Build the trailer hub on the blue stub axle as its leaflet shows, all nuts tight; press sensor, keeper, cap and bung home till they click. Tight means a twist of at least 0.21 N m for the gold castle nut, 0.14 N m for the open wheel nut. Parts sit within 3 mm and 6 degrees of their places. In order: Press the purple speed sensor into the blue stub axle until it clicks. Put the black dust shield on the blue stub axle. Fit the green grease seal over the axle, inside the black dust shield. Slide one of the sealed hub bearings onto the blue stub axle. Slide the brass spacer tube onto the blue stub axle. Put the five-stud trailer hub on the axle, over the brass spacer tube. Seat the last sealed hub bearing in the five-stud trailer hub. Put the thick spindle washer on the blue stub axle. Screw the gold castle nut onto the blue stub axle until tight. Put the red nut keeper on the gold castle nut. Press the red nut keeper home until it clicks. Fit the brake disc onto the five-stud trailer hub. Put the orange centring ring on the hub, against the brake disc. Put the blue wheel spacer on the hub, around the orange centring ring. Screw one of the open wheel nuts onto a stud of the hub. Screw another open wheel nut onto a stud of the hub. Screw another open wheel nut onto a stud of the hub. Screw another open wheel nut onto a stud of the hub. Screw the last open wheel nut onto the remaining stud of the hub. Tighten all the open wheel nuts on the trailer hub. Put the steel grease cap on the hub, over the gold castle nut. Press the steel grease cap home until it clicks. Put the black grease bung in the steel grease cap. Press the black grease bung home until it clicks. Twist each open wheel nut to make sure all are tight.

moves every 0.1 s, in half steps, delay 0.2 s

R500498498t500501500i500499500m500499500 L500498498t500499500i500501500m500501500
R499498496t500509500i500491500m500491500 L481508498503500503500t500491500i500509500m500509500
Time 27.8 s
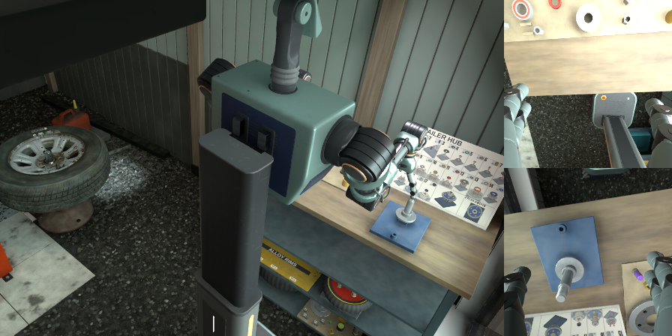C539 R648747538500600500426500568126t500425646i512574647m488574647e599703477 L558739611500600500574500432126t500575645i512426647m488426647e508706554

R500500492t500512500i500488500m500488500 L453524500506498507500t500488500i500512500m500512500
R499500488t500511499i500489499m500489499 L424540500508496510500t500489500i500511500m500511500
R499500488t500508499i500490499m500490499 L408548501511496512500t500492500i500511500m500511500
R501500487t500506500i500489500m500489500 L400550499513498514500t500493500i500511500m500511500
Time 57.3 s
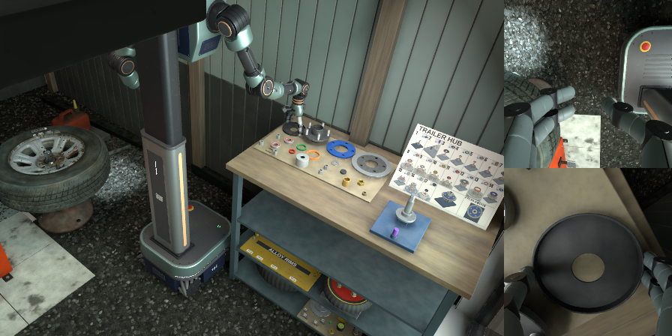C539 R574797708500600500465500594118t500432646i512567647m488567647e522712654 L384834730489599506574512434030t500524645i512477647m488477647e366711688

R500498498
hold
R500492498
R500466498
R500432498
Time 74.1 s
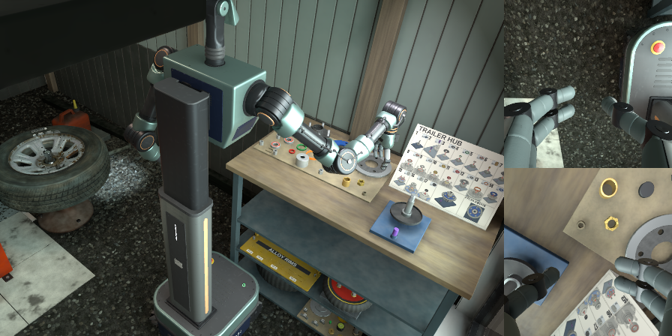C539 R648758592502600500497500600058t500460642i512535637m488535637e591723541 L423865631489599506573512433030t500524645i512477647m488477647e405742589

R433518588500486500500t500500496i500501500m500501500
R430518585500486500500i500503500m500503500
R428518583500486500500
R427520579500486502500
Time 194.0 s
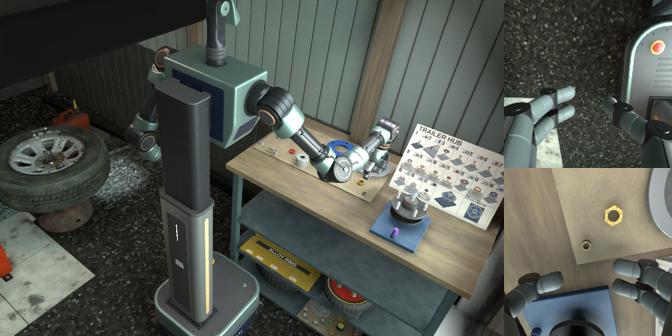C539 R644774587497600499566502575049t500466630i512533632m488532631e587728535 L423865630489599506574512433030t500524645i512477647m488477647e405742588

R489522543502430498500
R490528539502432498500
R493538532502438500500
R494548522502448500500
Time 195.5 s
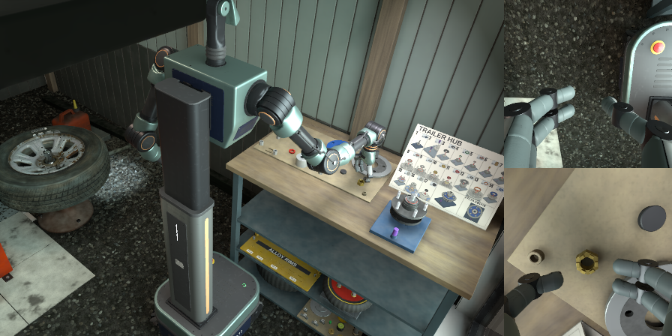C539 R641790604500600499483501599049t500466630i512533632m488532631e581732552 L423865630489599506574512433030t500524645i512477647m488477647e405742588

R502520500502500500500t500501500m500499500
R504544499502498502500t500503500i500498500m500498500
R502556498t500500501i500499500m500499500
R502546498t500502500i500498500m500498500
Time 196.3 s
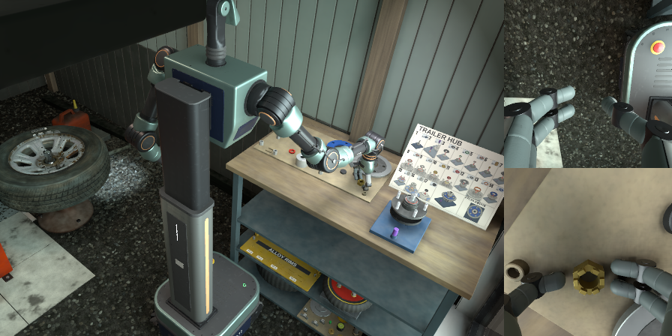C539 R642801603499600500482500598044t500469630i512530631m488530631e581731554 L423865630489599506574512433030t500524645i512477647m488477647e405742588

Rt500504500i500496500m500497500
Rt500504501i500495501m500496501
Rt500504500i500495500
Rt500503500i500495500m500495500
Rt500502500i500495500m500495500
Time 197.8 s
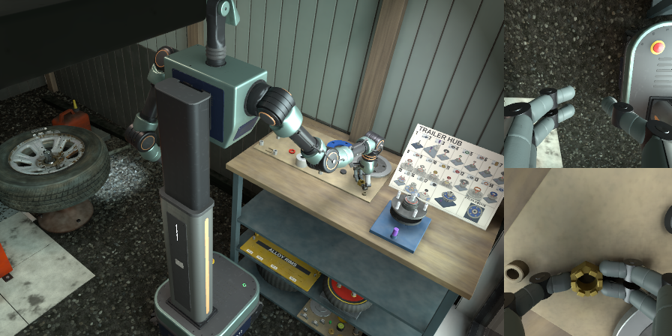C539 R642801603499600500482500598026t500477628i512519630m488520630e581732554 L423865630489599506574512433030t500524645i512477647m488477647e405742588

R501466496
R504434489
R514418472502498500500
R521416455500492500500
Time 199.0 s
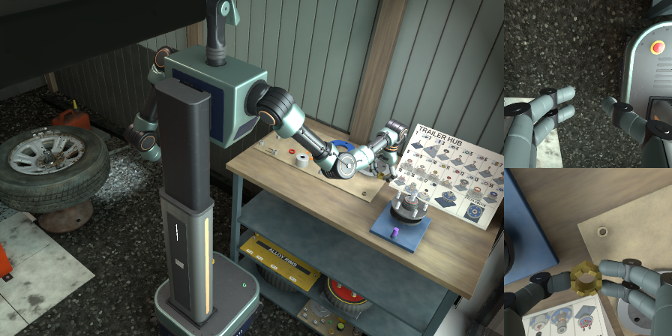C539 R653772581499600500439499579025t500477629i512519631m488519631e592723533 L423865630489599506574512433030t500524645i512477647m488477647e405742588

R540440420500450500500
R538440422500448498500
R533448434500444498500
R528462443500440500500
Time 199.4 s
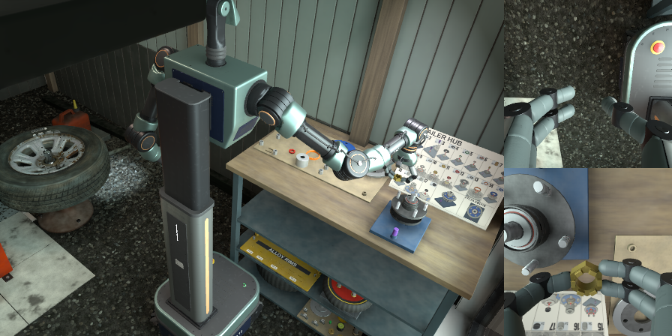C539 R663760564499600500414499551025t500477629i512519631m488519631e597712521 L423865630489599506574512433030t500524645i512477647m488477647e405742588

R527486445500440500500
R528510443500444500500
R519534457500456498500
R509548477500470498500
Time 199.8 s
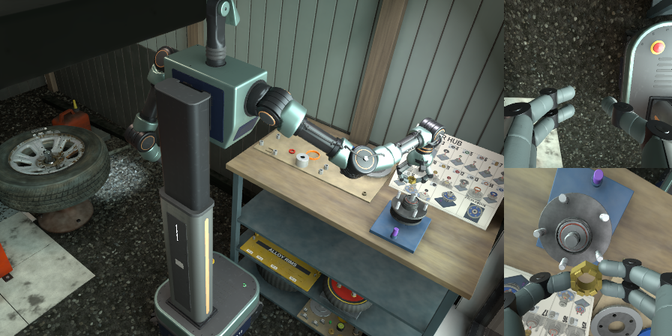C539 R670753551499600500401499511025t500477629i512519631m488519631e600705515 L423865630489599506574512433030t500524645i512477647m488477647e405742588

R499536494500484498500
hold
R496496501
hold
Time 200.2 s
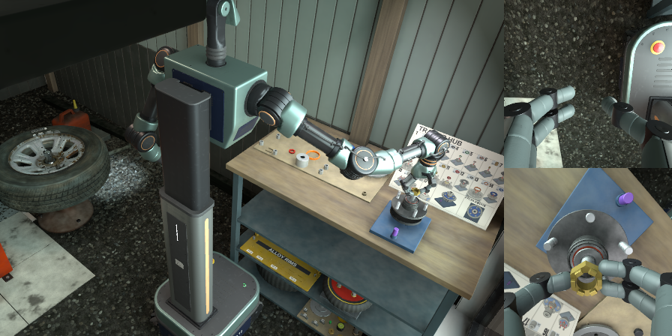C539 R673761545499600500401499488025t500477629i512519631m488519631e600706515 L424865630489599506574512433030t500524645i512477647m488477647e405742588

hold
hold
hold
R496496501
hold
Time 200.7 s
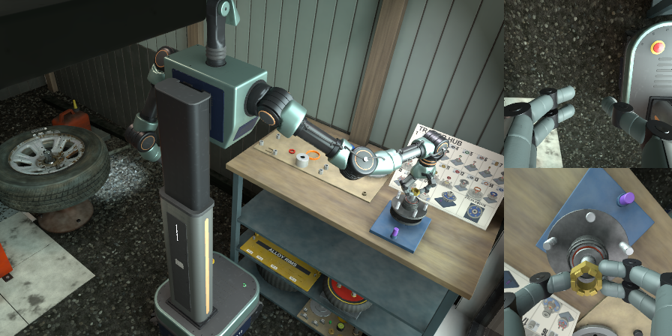C539 R673761545500600500401500487025t500477629i512519631m488519631e599706514 L423865630489599506574512433030t500524645i512477647m488477647e405742588

hold
hold
R496506499498500502500
R493518497
R494528499
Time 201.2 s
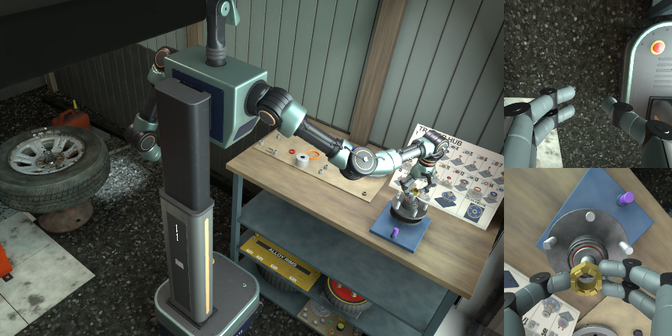C539 R673761545500600500401500487025t500477629i512519631m488519631e599706514 L423865630489599506574512433030t500524645i512477647m488477647e405742588

R496530499
R498520500
hold
hold
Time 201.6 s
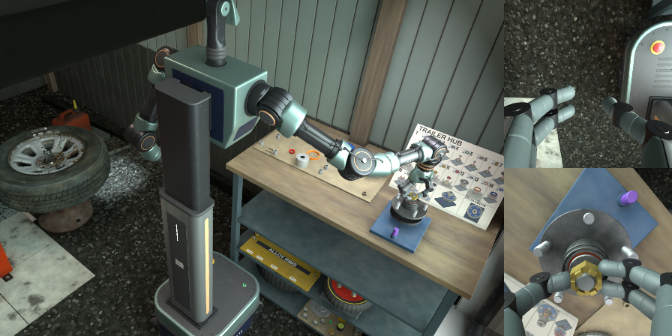C539 R672767544499600499401498487025t500477629i512518631m488519631e599708516 L424865630489599506574512433030t500524645i512477647m488477647e405742588

hold
R498496500502528498500t500506498i500495497m500495498
R500492502502558498500t500509497i500493496m500493497
R500492502502588498500i500492496
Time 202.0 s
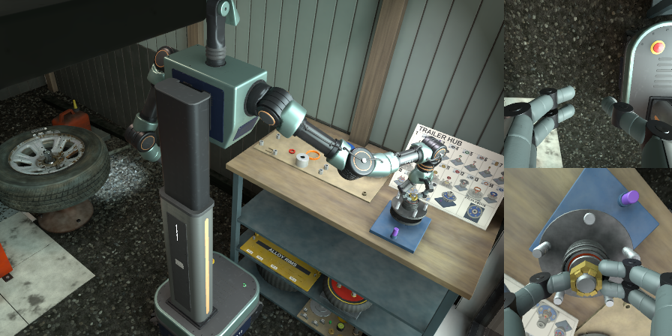C539 R672767544499600499401499489025t500477629i512518631m488519630e599708517 L423865630489599506574512433030t500524645i512477647m488477647e405742588

R498492502500606498500t500510496i500491496m500492497
R498492500500616498500t500509496
R498494500500614500500
R498494500500616500500
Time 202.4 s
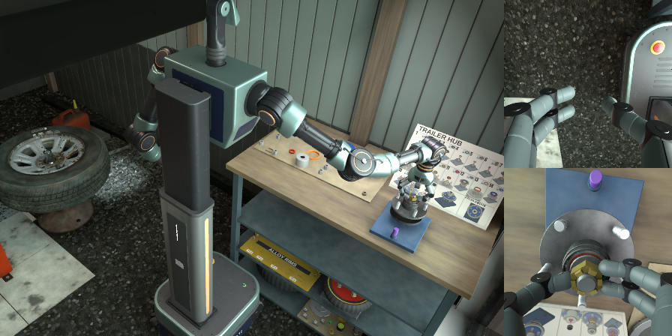C539 R673767545500600500415500552024t500478630i512519631m488519631e599708515 L424865630489599506574512433030t500524645i512477647m488477647e405742588

R498494498500614500500
R498494498500614500500
R498494498500616500500
R496494499500618500500
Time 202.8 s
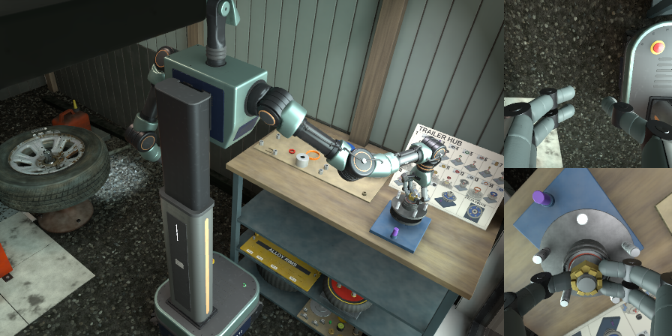C539 R673767545500600500481500598024t500478630i512519631m488519631e599708515 L424865630489599506574512433030t500524645i512477647m488477647e405742588

R496494499500616500500
R496494499500616500500
R496494499500614500500
R494494499500616500500
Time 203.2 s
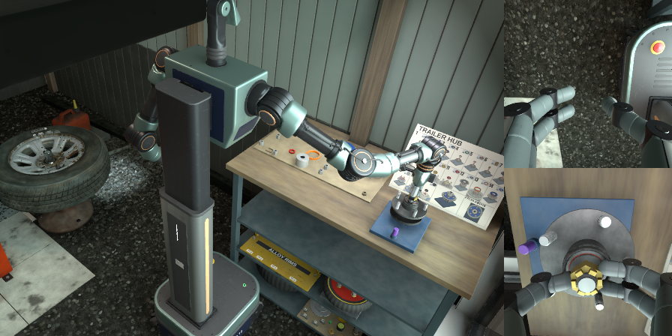C539 R673767545500600500560500580024t500478630i512519631m488519631e599708515 L424865630489599506574512433030t500524645i512477647m488477647e405742588

R494494499500616500500
R494494499500618500500
R494494501500616500500
R494494501500616500500
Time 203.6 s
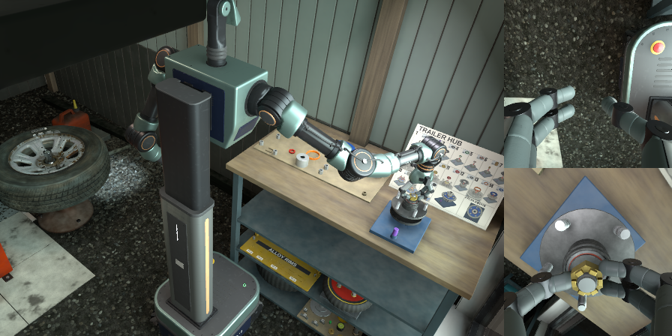C539 R673767545500600500600500509024t500478630i512519631m488519631e599708515 L424865630489599506574512433030t500524645i512477647m488477647e405742588

R494494501500614500500
R494494501500616500500
R494494501500616500500
R495494503500614500500
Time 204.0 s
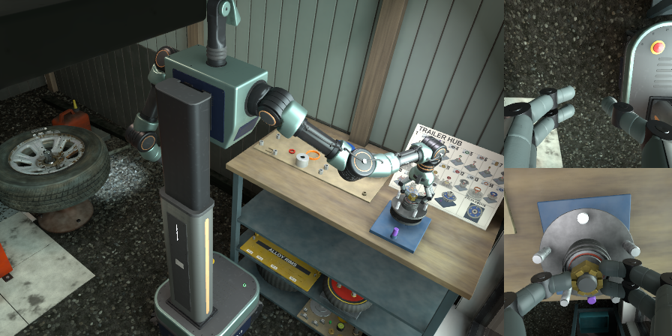C539 R673767544500600499573499431024t500478630i512519631m488519631e599708515 L424865630489599506574512433030t500524645i512477647m488477647e405742588

R495494503502614500500
R495494503502616500500
R495494503500618500500
R497494503500618500500
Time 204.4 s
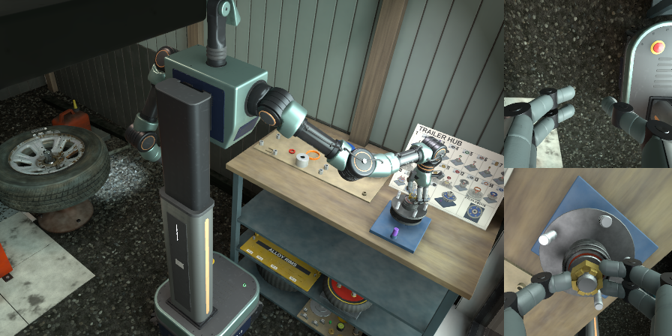C539 R673767544500600500499500400024t500478630i512519631m488519631e599708516 L424865630489599506574512433030t500524645i512477647m488477647e405742588

R497494503500608500500
R497494503500570500500
R497494503500528500500
hold
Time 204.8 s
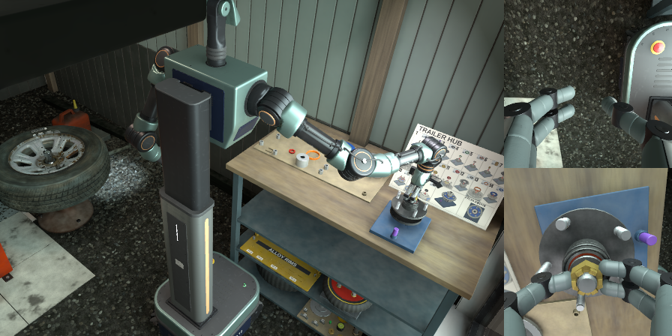C539 R673767544499600500429499430024t500478630i512519631m488519631e599708516 L423865630489599506574512433030t500524645i512477647m488477647e405742588

hold
Rt500507497i500493497m500493497
Rt500502499i500497499m500498499
Rt500499500i500501500m500501500
Rt500498500i500502500m500502500
Rt500497500i500503500m500503500
Rt500496500i500504500m500504500
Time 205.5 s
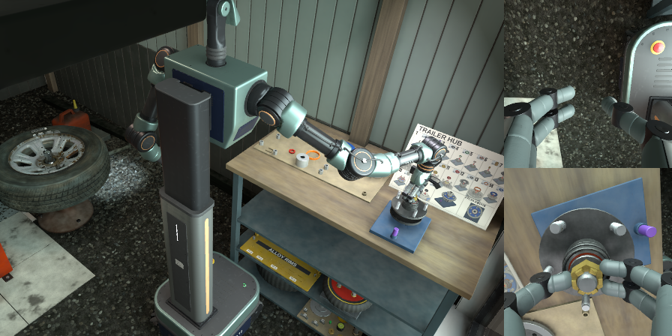C539 R673767544499600500425499434027t500476630i512520632m488521631e599708516 L423865630489599506574512433030t500524645i512477647m488477647e405742588

Ri500506499m500505500
Rm500503499
Rt500500499i500502499
hold
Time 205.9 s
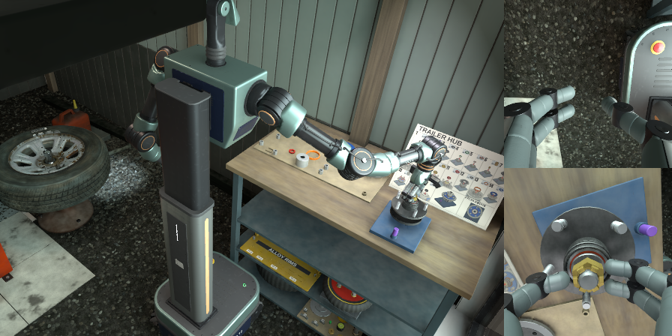C539 R673767545499600500425499434035t500473630i512525631m488525632e599708516 L423865630489599506574512433030t500524645i512477647m488477647e405742588

R498496500500496498500
R498496500500478498500
R498498498500454500500
R496498499500422500500
R496498501500400500500
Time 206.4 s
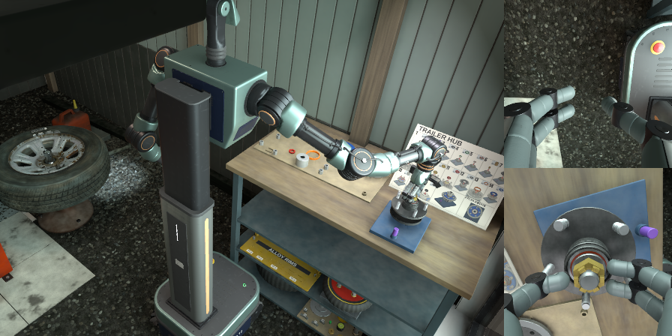C539 R673767545500600500429500429036t500473629i512527631m488526631e599708516 L423865630489599506574512433030t500524645i512477647m488477647e405742588

R498496500500388500500
R498496500502384500500
R496496499502382500500
R496496499500386500500
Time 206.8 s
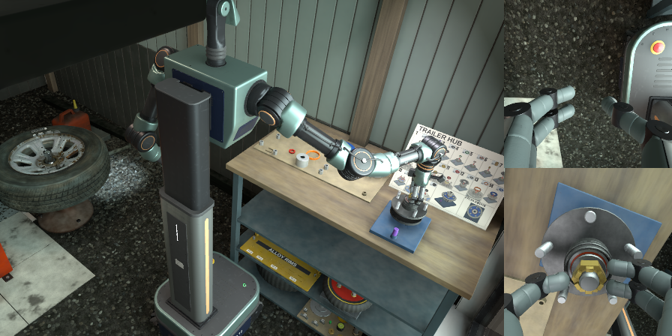C539 R673767545499600499488499401036t500473629i512527631m488526631e599708516 L423865630489599506574512433030t500524645i512477647m488477647e405742588

R496496499500386500500
R498498500500384500500
R498498500500382500500
R498496500500384500500
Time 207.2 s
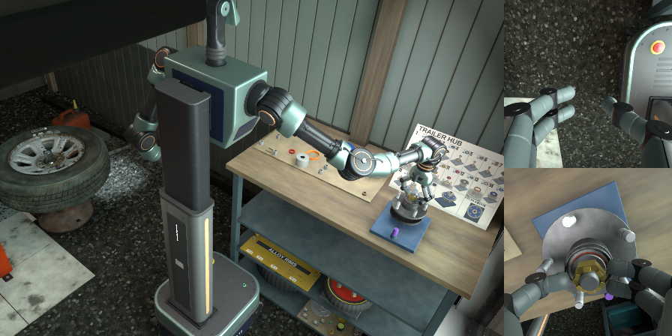C539 R672767545499600500566500424036t500473629i512527631m488526631e599708516 L423865630489599506574512433030t500524645i512477647m488477647e405742588

R496496499502384500500
R496496499502386500500
R498498498500384500500
R498498500500386498500
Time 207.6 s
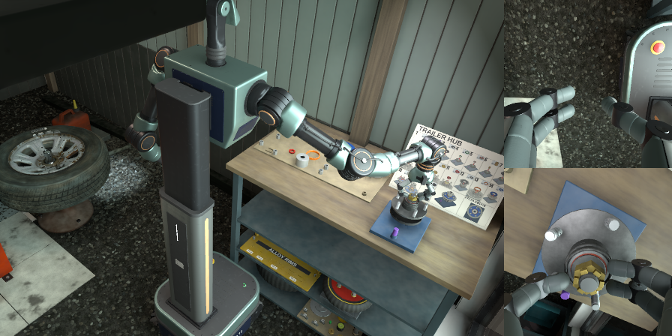C539 R673767545500600500600500499036t500473629i512527631m488526631e599708516 L423865630489599506574512433030t500524645i512477647m488477647e405742588

R498496500500386500500
R498496498500382500500
R498496500500382500500
R498498500502382500500
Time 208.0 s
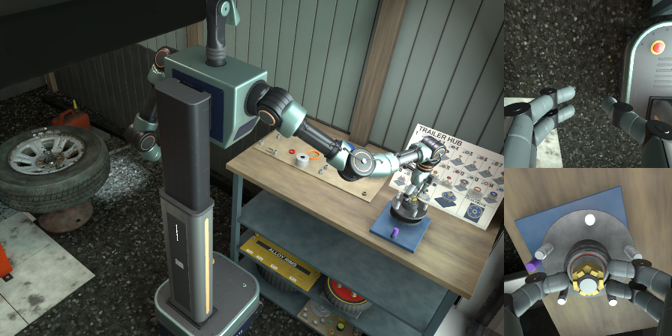C539 R673767545500600500568500573036t500473629i512527631m488526631e599708515 L423865630489599506574512433030t500524645i512477647m488477647e405742588

R496496501502384500500
R496496499500386500500
R498496498500382498500
R498498500500384500500
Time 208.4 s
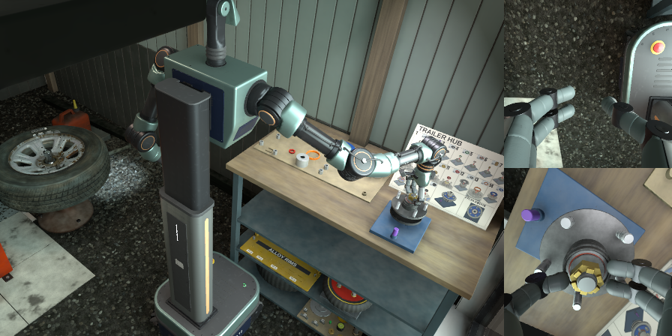C539 R673767545500600501491499600036t500473629i512527631m488526631e599708515 L423865630489599506574512433030t500524645i512477647m488477647e405742588

R498498500500386500500
R496498501500392500500
R498496498500430498500
R498496498500472498500
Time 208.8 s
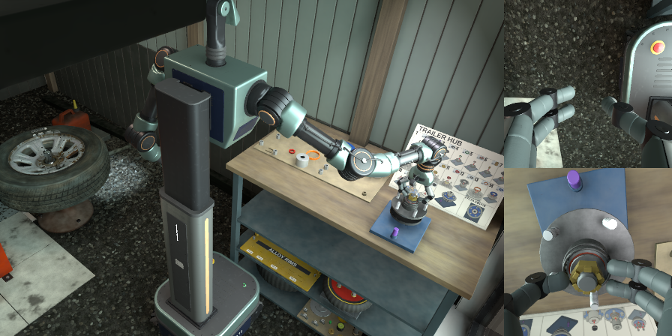C539 R673767545500600500420499559036t500473629i512527631m488526631e599708516 L423865630489599506574512433030t500524645i512477647m488477647e405742588

hold
hold
R496498501500498500500t500505500i500496500m500496500
Rt500506500i500495500m500495500
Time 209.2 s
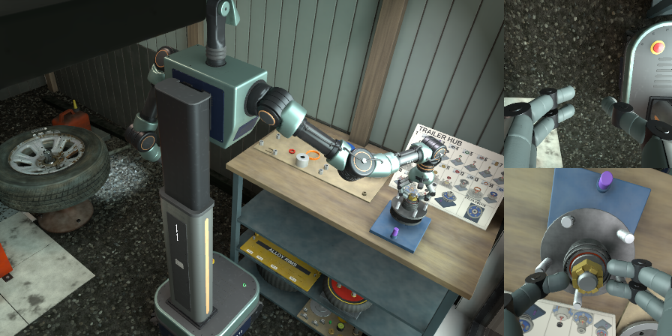C539 R673767545500600500405500531036t500473629i512527631m488526631e599708515 L423865630489599506574512433030t500524645i512477647m488477647e405742588

R498496498500498500500i500495500m500495500
R498496498500500500500t500498500i500495500m500495500
R496496501500506500500i500495500m500498500
R496496501500520500500t500500499i500499499
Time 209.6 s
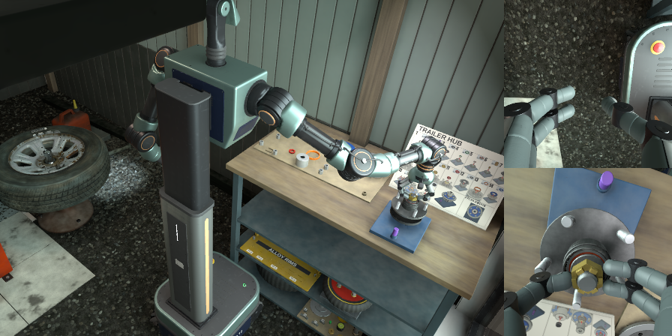C539 R673767545500600500405500530028t500477629i512522631m488522631e599708515 L424865630489599506574512433030t500524645i512477647m488477647e405742588

R498498498500558500500t500505498i500497498m500497498
R500498498500596500500t500508497i500495497m500494497
R498498498500614500500
R496496499500620500500t500505498m500496498
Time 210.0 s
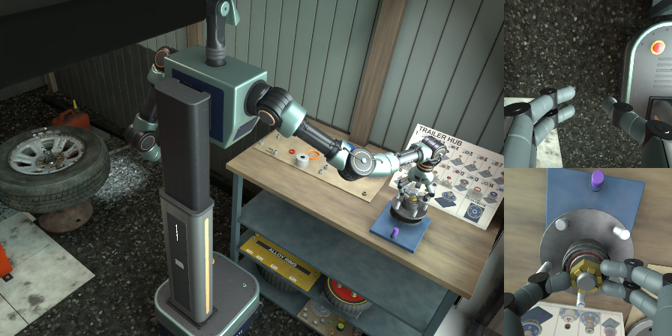C539 R673767545500600500412500548027t500476629i512520630m488520631e599708515 L423865630489599506574512433030t500524645i512477647m488477647e405742588

R496496499500618500500t500506497m500495498
R496496499500620500500i500495498m500494498
R494496501500620500500
R494498501500622500500m500495498
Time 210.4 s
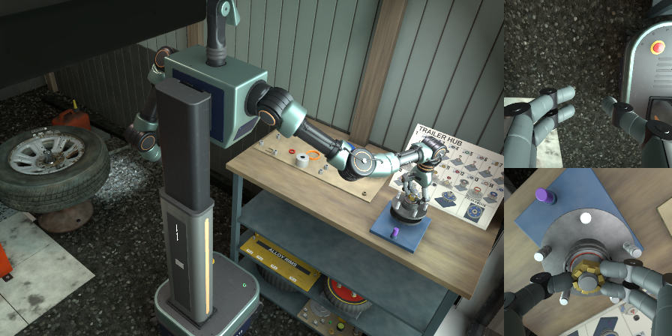C539 R673767545500600500477500597025t500478629i512519630m488519630e599708515 L424865630489599506574512433030t500524645i512477647m488477647e405742588

R494498501500620500500
R494498501500622500500
R494498501500620500500
R496498501500620500500
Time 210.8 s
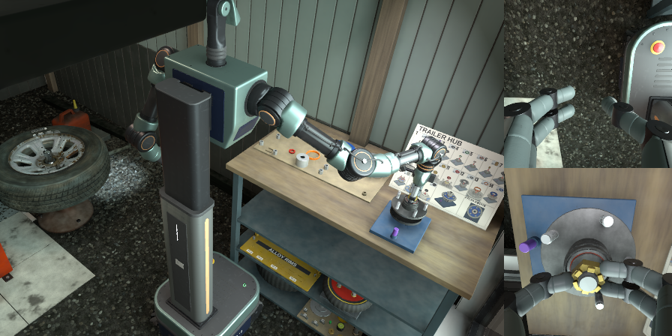C539 R673767544500600500559500580025t500478629i512519630m488519630e599708515 L424865630489599506574512433030t500524645i512477647m488477647e405742588

R496498501500622500500
R496496501500620500500
R496496501500620500500
R496498501500620500500
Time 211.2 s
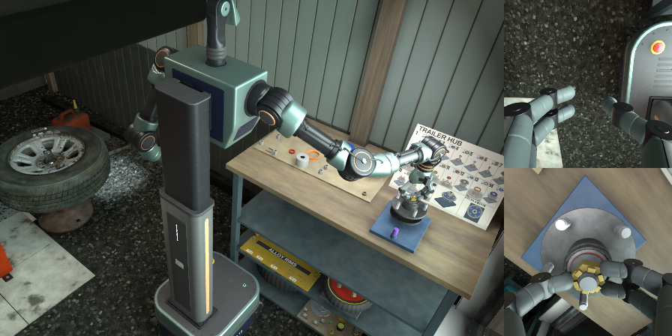C539 R673767544500600500600500507025t500478629i512519630m488519630e599708515 L423865630489599506574512433030t500524645i512477647m488477647e405742588

R496498501500618500500t500509497i500492498m500492498
R496496501500622500500
R496498501500620500500
R498498500500620500500
